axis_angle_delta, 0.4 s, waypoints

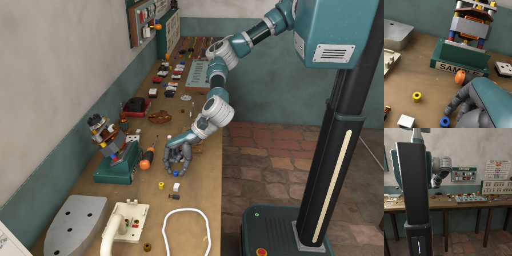R 468 283 816, 7 37 -93, 98 -19 -1, 9, tips 15 30 124, 15 65 125, 6 43 73, -10 40 66, -22 39 59. Base. Camera 352 962 1375, 8 -86 -51, -100 -10 0

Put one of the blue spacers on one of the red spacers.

position: 0.0 0.0 0.0; rotation: 0.27 -0.93 -0.23 0.1; gripper: 0.4; thumb: 0.0 0.4 0.0; index: 0.0 -0.4 0.0; middle: 0.0 0.0 0.1; ring: 0.0 0.0 0.0; little: 0.1 0.0 0.1
